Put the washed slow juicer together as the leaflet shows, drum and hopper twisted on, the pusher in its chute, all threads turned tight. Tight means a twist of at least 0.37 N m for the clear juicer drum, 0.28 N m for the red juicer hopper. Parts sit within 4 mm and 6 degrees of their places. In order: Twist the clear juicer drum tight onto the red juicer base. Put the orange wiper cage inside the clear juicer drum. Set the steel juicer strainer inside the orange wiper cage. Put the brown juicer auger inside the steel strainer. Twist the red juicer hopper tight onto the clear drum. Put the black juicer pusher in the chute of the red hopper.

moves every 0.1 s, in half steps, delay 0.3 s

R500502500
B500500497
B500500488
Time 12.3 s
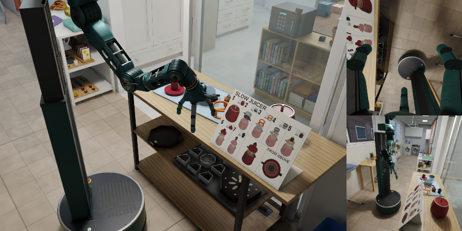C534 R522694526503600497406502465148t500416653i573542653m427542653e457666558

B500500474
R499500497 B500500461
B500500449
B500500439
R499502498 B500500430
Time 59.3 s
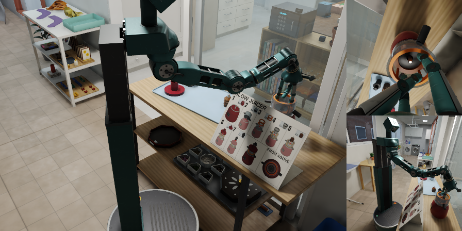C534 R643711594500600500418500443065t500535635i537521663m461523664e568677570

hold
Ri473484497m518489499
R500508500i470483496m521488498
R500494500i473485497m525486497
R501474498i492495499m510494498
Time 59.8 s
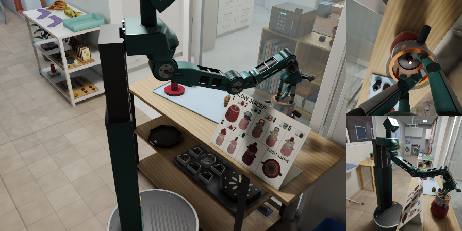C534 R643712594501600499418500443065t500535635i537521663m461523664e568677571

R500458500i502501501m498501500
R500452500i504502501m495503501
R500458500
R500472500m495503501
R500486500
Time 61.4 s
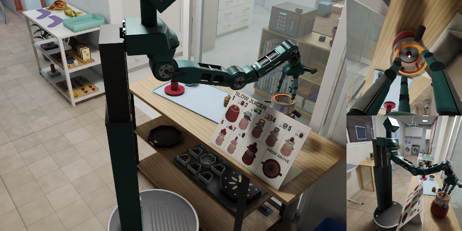C534 R643701594500600500418500443063t500483662i546526662m457525664e570671571

Rt500496498
hold
hold
R500494492502502492500
R499486481504502485500
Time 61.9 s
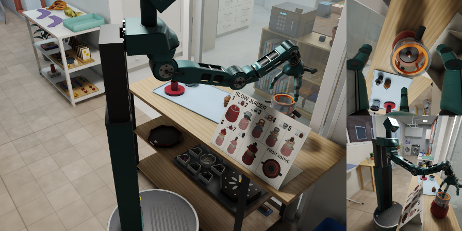C534 R643701594500600500418500443148t500416653i573542652m427542652e570671571

R496478470505502474500
R496472462507502467500
R495468457508504463500
R495466455508504463500
R495466457506504462500
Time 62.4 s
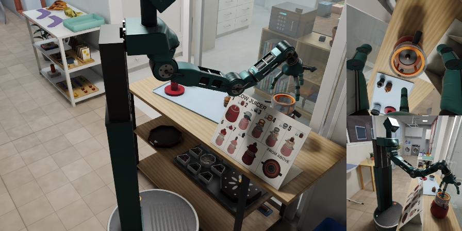C534 R643698591511599502418510444148t500416653i573542652m427542652e568678569

R497468458505504460500
R497468458505504460500
R497468458504504462500
R497468456502504461500
R497470458502504461500
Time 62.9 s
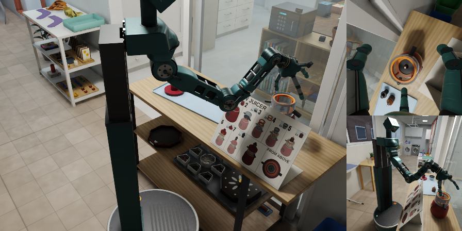C534 R643688579547588508426544449148t500416653i573542652m427542652e561694561

R496472460502504461500
R497474464501504465500
R498478470501504471500
R499486481501502482500
R501494490501502490500
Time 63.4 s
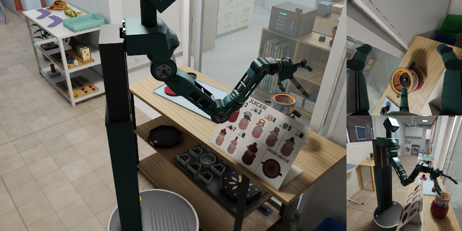C534 R643679569574566508444568452148t500416653i573542652m427542652e553705555

hold
hold
hold
hold
hold
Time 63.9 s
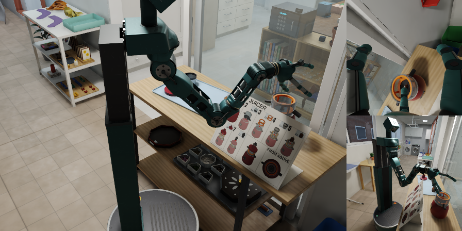C534 R643676565582557507452575454148t500416653i573542652m427542652e548710553

hold
R502504501
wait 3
B497500504
B488500513
B474499528
R493496502 B460499542
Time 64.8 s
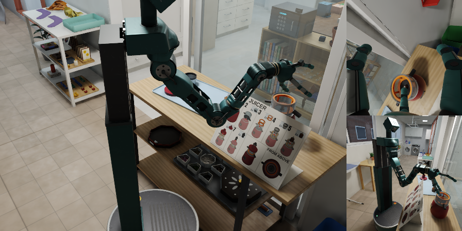C534 R644676565582557507452574454148t500416653i573542652m427542652e548710553

R488492505 B449498553
R489494502 B441497562
B435496570
B434496570
B435496567
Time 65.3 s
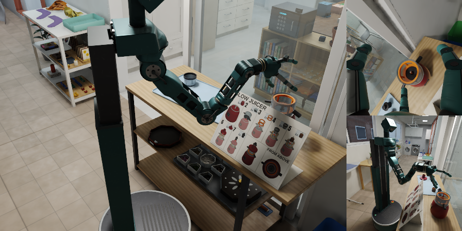C534 R627677581580557515457574449148t500416653i573542652m427542652e533709559

R501502498 B439496564
B447497555
B457498544
B469499530
R508506499 B484499517
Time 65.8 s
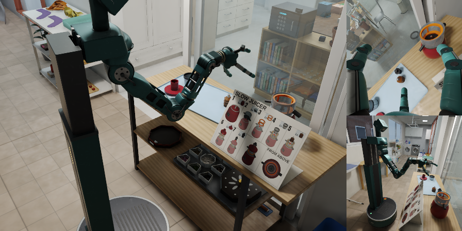C534 R582676610575557534471574440148t500416653i573542652m427542652e497710566

R508506499 B495499511
R510506501 B500499520
R505506504 B501499536
B501499544
B500499537
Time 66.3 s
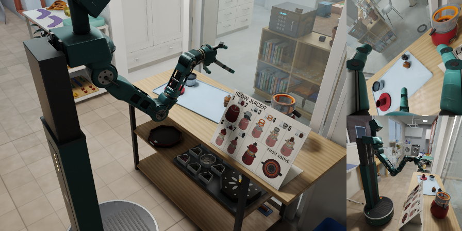C534 R562676618571557542477575438148t500416653i573542652m427542652e482710566

B500499521
R503502497 B506500513
R506502495 B518500519
R506504500 B532500537
R504508510 B543502554
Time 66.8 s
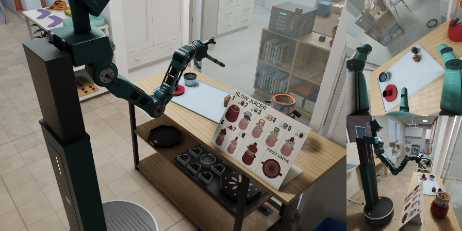C534 R551676636566557549484574435148t500416653i573542652m427542652e477710574

R502508514 B552503568
B559504575
B563504578
R498500501 B564505581
R499502503 B561505577
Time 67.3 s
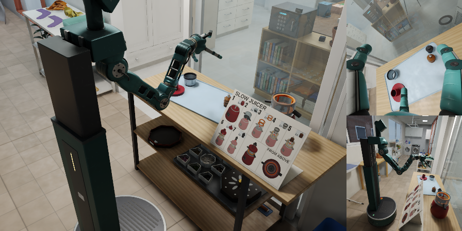C534 R548676664558557558493575434148t500416653i573542652m427542652e483710593

B556504571
B548503558
R498498494 B537503546
B525502530
R502498491 B512501513
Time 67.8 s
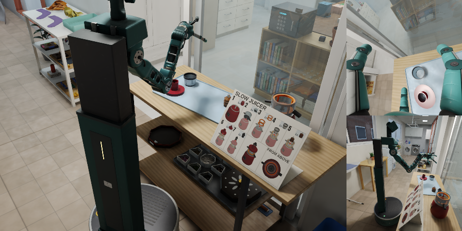C534 R530677717541557571510574434148t500416653i573542652m427542652e485710632

hold
R502498493
R501498496
hold
hold
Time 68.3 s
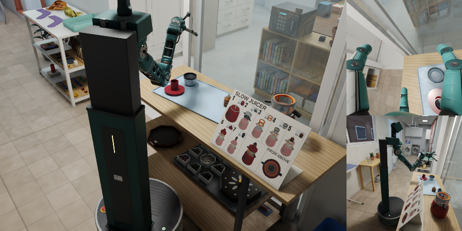C534 R520677735534557574517574435148t500416653i573542652m427542652e484710646

hold
hold
hold
R519508495497504503500
R537520490493508506500
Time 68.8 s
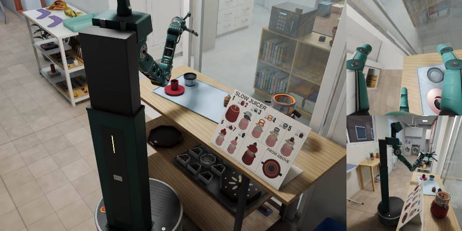C534 R520676735534557574516574435148t500416653i573542652m427542652e484710645

R543540489484510510500
R537560492475510517500
R526572495469510523500
R514576498467510523500
R510576499467508523500
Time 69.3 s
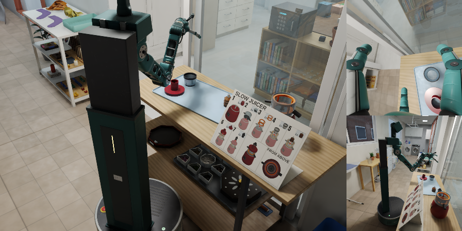C534 R525679733535560571512573432148t500416653i573542652m427542652e486709645

R510576499466508521500
R512576499468508521500
R512578499468510521500
R512578499467510523500
R511576501467510523500
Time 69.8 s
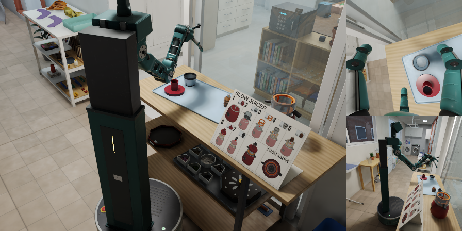C534 R530700732525585546493549413148t500416653i573542652m427542652e489704648

R511576501468508521500
R511580501468508519500
R510586499472508518500
R508588500477508514500
R506576499487504507500
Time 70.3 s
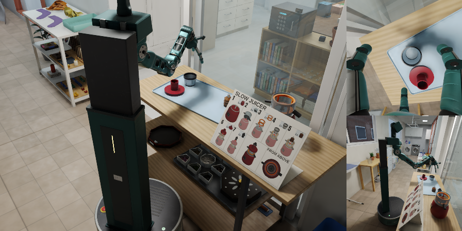C534 R533720731510598517478519404148t500416653i573542652m427542652e492697654

R502554500
R500530498500500500500
hold
hold
hold
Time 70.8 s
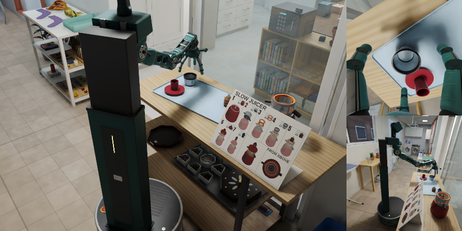C534 R534739730500600500473500404148t500416653i573542652m427542652e495690657

hold
hold
R502500500
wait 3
Rt500506503i497498502m503498502
Rt500535510i484491507m517490507
Rt500568508i465480511m536479511
Rt500591491i453473508m547473508
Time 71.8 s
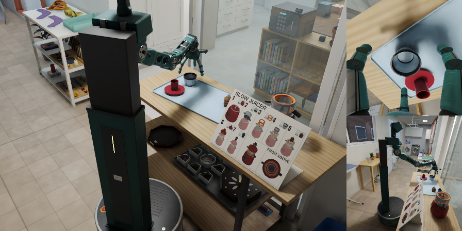C534 R534740730500600500473500404148t500416653i573542652m427542652e495690657

Rt500584474i460477504m541476503
Rt500551475m524486500
hold
Rt500508494i492495498m507496499
hold
